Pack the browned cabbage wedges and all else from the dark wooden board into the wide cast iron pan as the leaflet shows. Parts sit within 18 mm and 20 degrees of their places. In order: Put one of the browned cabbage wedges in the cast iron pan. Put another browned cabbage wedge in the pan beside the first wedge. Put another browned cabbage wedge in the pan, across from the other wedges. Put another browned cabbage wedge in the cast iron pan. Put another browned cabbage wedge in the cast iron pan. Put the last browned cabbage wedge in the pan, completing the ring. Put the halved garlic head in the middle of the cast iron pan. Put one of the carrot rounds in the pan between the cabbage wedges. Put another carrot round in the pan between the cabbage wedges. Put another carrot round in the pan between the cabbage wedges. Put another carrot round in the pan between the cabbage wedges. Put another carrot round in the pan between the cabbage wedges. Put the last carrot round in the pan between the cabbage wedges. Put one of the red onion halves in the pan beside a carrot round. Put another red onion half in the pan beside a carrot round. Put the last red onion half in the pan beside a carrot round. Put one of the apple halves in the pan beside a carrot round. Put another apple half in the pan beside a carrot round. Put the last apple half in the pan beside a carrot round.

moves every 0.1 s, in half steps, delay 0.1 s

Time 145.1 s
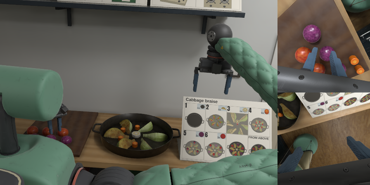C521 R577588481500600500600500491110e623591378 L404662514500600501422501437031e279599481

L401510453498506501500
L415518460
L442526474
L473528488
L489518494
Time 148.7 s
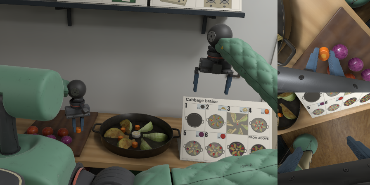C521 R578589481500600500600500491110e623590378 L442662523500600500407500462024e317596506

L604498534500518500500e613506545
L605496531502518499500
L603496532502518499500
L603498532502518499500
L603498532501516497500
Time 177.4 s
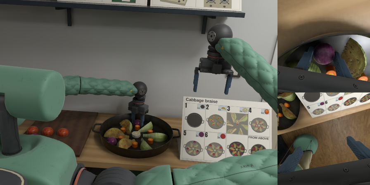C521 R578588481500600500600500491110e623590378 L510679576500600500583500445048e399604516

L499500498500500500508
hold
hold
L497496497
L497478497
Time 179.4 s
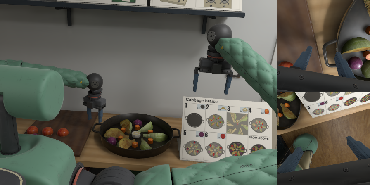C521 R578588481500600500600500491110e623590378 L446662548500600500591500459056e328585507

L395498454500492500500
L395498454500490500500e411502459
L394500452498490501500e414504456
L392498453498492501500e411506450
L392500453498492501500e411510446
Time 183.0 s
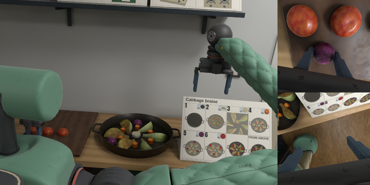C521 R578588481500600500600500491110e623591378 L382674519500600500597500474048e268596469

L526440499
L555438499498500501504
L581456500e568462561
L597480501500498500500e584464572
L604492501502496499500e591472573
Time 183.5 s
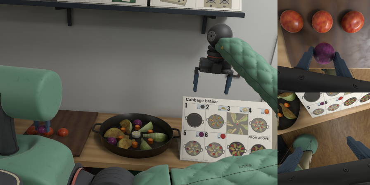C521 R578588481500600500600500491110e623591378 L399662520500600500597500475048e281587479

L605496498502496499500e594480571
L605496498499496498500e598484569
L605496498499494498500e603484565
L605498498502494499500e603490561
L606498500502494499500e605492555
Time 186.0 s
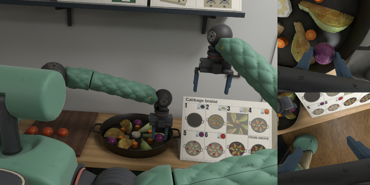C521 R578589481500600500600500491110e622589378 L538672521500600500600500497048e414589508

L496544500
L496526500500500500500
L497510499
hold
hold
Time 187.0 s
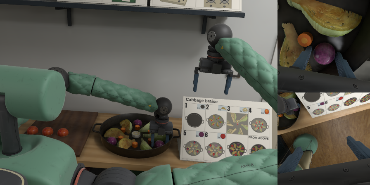C521 R578588481500600500600500491110e622590378 L537679521500600500600500497058e414593509

L499494498
L499476498
L495454498
L480430500
L461418502
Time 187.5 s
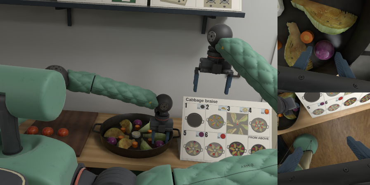C521 R578588481500600500600500491110e622590378 L536671521500600500600500497056e412589509

L428436507500498500500
L400466508500496500500
L389486511500494500500
L387494512500494500500
L386498511500492500500
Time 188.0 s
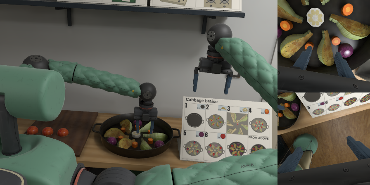C521 R577588481500600500600500491110e622590378 L512662524500600500600500501056e387580512

L388498510498492501500e410494506
L388498510498494501500
L388498510500494500500
L386498511500492500500
L386496511499492503500
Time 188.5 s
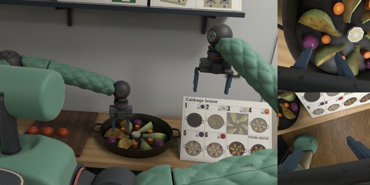C521 R578588481500600500600500491110e623590378 L482662527501600500600499508056e358578511

L388498510499492503500
L388498510500492500500e409504484
L386498511500494500500e407504479
L390496511500494500500e412506476
L389496511498492501500
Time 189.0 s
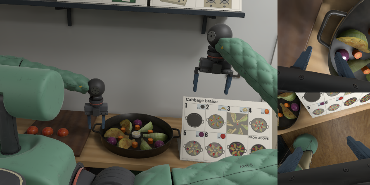C521 R578588481500600500600500491110e623590378 L451662531501600500599499515056e330577505

L390496511498492501500
L388500510501494502500
L388500510501494502500e415514464
L394504509e424514464
L407508508500496500500e435518468
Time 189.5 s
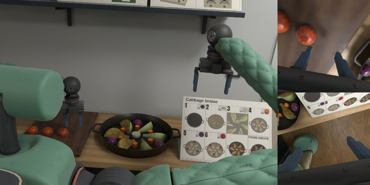C521 R577588481500600500600500491110e623590378 L422663534500600500598500521056e304580494

L436516505
L466518502
L485512500
hold
L499498498
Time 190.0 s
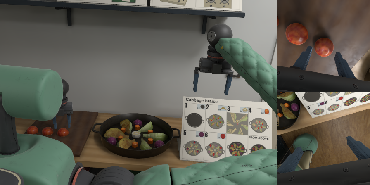C521 R578589481500600500600500491110e623591378 L413666535500600500598500522056e297583491

hold
L497500499500500500510
L497508499
L499520498
L498530496
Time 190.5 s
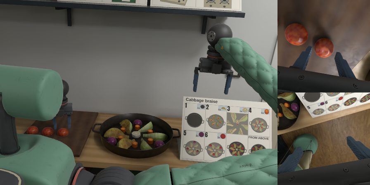C521 R578588481500600500600500491110e623590378 L413669535500600500598500522066e297584491

L498534496
L497528499
L497516499
L499506498
L499500498
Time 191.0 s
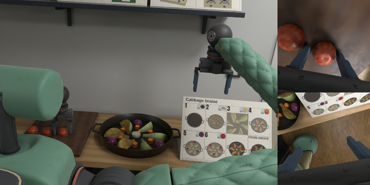C521 R578588481500600500600500491110e623590378 L413675535500600500598500522066e298587493

hold
hold
L497498499500500500480
hold
hold
L498496496
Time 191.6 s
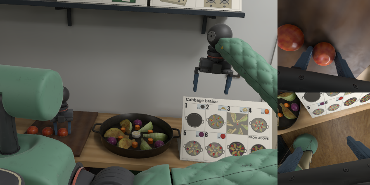C521 R578588481500600500600500491110e623590378 L413676535500600500598500522053e298588493

hold
hold
L497498499500500500492
hold
hold
L499496498500500500504
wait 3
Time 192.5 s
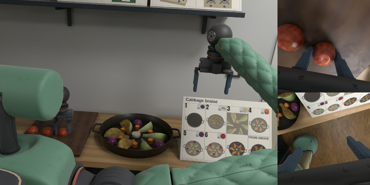C521 R578588481500600500600500491110e623590378 L413675535500600500598500522052e298587493

L497480499
L502460499e509484500
L522442505e528470507
L547438516
L570454527500496500500
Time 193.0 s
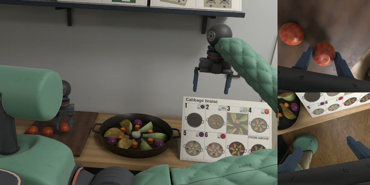C521 R578588481500600500600500491110e623591378 L418665537500600500598500522052e302582494

L588478532500492500500
L595492535500490500500
L595496535502488499500e605498546
L595496535501486497500e605498542
L597494535501486497500
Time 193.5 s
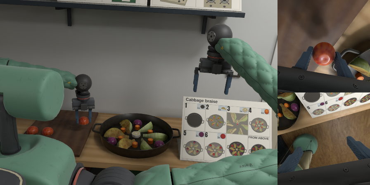C521 R578589481500600500600500491110e623590378 L444662547500600499595501531052e327579505

L595496535502488499500
L597498535502488499500
L596502537502488499500
L593508534502488499500
L574528528502492499500
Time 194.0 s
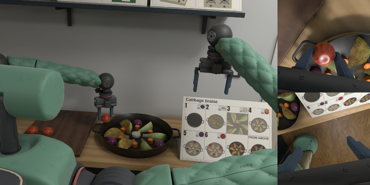C521 R578589481500600500600500491110e623590378 L470663557500600499591501542052e354582512

L556548521
L527556512
L508556503
L497540499
L497528497e518520505
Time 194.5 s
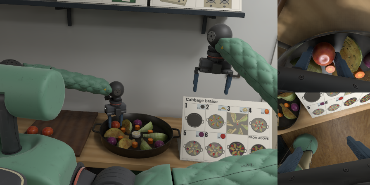C521 R577588481500600500600500491110e623590378 L478677560500600500590500543052e363590516

hold
hold
L497498497
hold
L497498499
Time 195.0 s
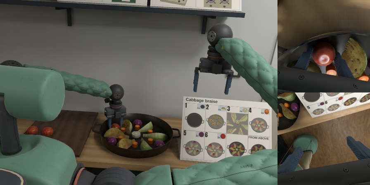C521 R578588481500600500600500491110e623590378 L478679560500600500590500543052e364590515

hold
L497498499500498500510
L497498499500498500508
hold
hold
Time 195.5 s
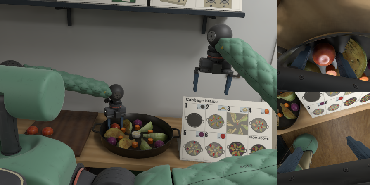C521 R578588481500600500600500491110e623590378 L478679560500600500590500544062e364590516

L498486496
L498466496
L489442496
L474420492
L447424485500504500500
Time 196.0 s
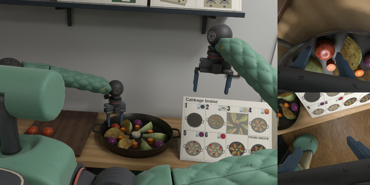C521 R578589481500600500600500491110e623590378 L476668559500600500590500544060e360584514

L416452475500508500500
L396480471500510500500
L391492469500512500500
L394498470498512501500e413500478
L391498469498512501500
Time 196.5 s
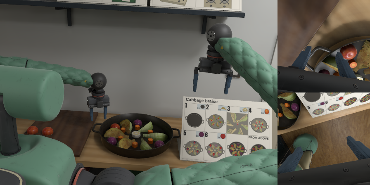C521 R577588481500600500600500491110e623590378 L450662552500600500594500535060e334580507

L392498466500512500500
L393498468500514500500
L391496469498514501500
L394498470498512501500e414512460
L394498470500512500500e416510455
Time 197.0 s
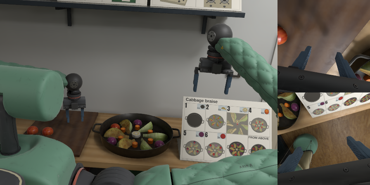C521 R577588481500600500600500491110e623590378 L422662544500600500597500524060e306581496

L391498469500512500500e413514450
L397502468498510501500e420520451
L403506470498508501500e427522452
L423514476
L452520487500502500500
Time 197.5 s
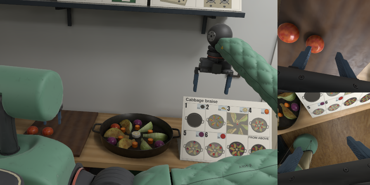C521 R577588481500600500600500491110e623591378 L396664536501600500599499516060e284586481

L477516493
L492506497
hold
hold
hold
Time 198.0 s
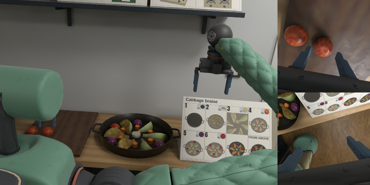C521 R578589481500600500600500491110e623591378 L393666536500600500599500515060e281587480

hold
L497510499500500500506
L497522499
L497532499
L498534496
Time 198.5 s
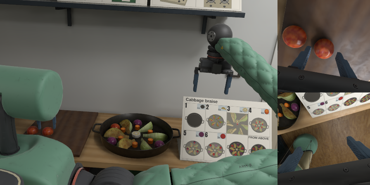C521 R578588481500600500600500491110e623591378 L393671536500600500599500515066e281589481

L498528496
L497518497
L497506499
L499500498
hold
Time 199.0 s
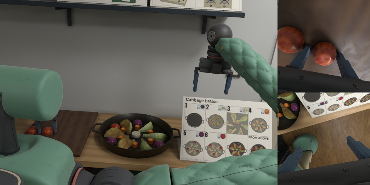C521 R578588481500600500600500491110e623591378 L393675536500600500599500515066e282592481

hold
L497498499500500500480
hold
hold
hold
hold
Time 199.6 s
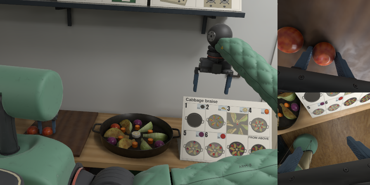C521 R578588481500600500600500491110e623591378 L393675536500600500599500515052e282592482

hold
hold
L498498496500500500493
hold
hold
L497498499500500500504
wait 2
L499478498e508488503
L503458497e510478502
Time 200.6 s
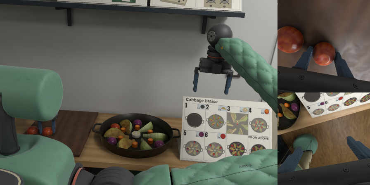C521 R578588481500600500600500491110e623591378 L393674536500600500599500515052e282591481

L523440492e522472510
L548438485e541466523
L576456478500502500500
L593476473500504500500
L599492472500506500500
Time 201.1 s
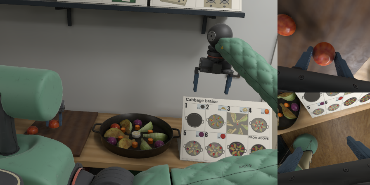C521 R578588481500600500600500491110e623591378 L408662531500600500599500514052e293582487

L601496471500506500500e584486554
L599498470500506500500e590486551
L600496469499508498500e592488548
L600496469501508497500e593492545
L599496470502506499500e597494544
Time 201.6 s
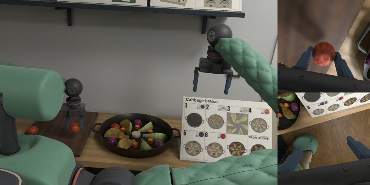C521 R578588481500600500600500491110e623590378 L436662524500600500600500507052e316577499

L599498470500506500500e602496541
L601498471499508498500e605500538
L601498471499508498500e605502533
L599498470501508497500
L600498469502508499500
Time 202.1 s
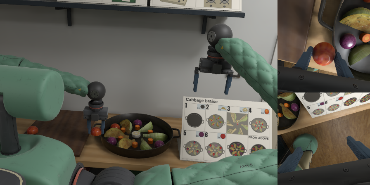C521 R578589481500600500600500491110e623590378 L464662516500600500600500500052e342575508

L600496469502506499500
L599496472499506498500
L601496471499508498500
L599500470e609508507
L596508469502504499500
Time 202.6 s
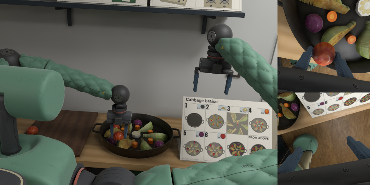C521 R578588481500600500600500491110e623590378 L492662509499600499600501494052e370576511

L580528477502504499500
L562550481
L529558491
L507554497
L497540497
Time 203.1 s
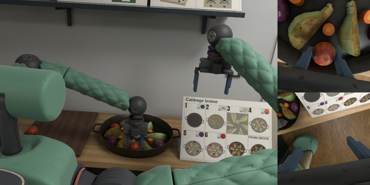C521 R578589481500600500600500491110e622590378 L506675505500600500600500493052e385583513

L497524497
L497512497
L499502498
hold
hold
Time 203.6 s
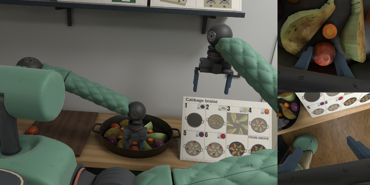C521 R578588481500600500600500491110e623590378 L506679505500600500600500493052e386585513

L497500499500500500510
L497500499500500500509
hold
hold
L498494496
L499478498
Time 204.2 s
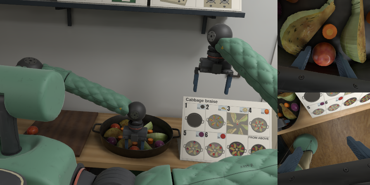C521 R578588481500600500600500491110e622590378 L506679505500600500600500493061e386585513

L496456500
L481430502
L460418505
L432436514
L404466522e416488499
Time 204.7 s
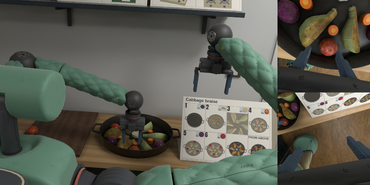C521 R578588481500600500600500491110e622590378 L498664507500600500600500493061e375577512

L393486525500502500500e409496498
L392494523e406504497
L392500523498502501500e407512494
L392498523
L394496522500502500500
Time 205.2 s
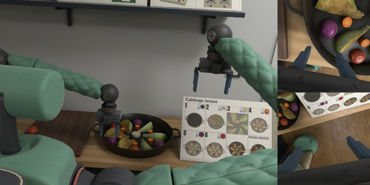C521 R578588481500600500600500491110e623590378 L469662514500600500600500491061e346576509

L390496524
L388498525501502502500
L390498524e411512473
L392496523500502500500e411512468
L392496523e412516466
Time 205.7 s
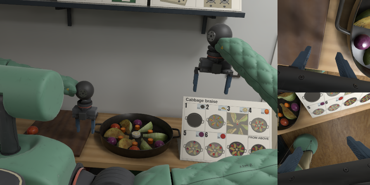C521 R578588481500600500600500491110e623590378 L440662521501600500599500489061e318579501

L390498524498502501500e413520463
L392498523e416524461
L392498523501502502500e419522458
L390498524e422522454
L394498522500502500500e428524454
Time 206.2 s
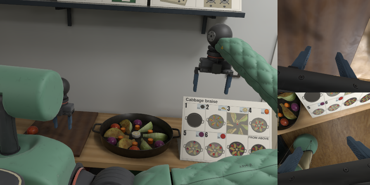C521 R578588481500600500600500491110e623591378 L410662528500600500599500488061e292584488

L394496522500502500500e429524451
L392498523e436524452
L392500523501502502500e441526452
L402504521e450526457
L410510519e456526461
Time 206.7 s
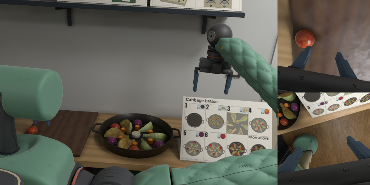C521 R578588481500600500600500491110e623591378 L382663534500600500599500486061e273590472

L436516514
L464520508
L486512502
hold
hold
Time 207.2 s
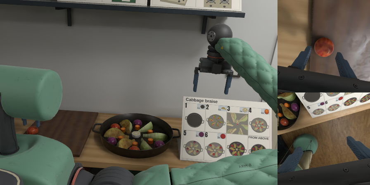C521 R578588481500600500600500491110e623591378 L373666537500600500599500486061e268594468

hold
L499510498500500500506
L497522499
L497530499
L498534496
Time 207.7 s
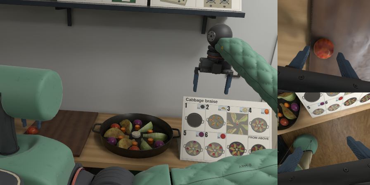C521 R578588481500600500600500491110e623591378 L373671537500600500599500486067e268596468

L498528496
L497516499
L499508498
hold
hold
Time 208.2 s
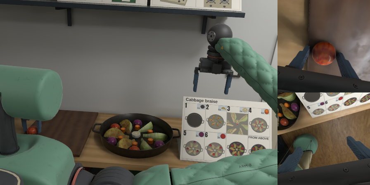C521 R578588481500600500600500491110e623591378 L373675537500600500599500486067e268598469

hold
L497498497500500500479
hold
hold
hold
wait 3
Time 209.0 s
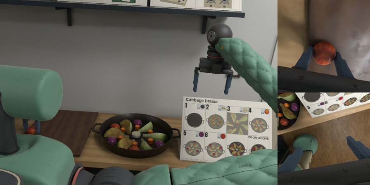C521 R578588481500600500600500491110e623591378 L373675536499600500599501486052e268598469

L497498499499500498493
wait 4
L499498498500500500504
hold
hold
L499478498e506486504
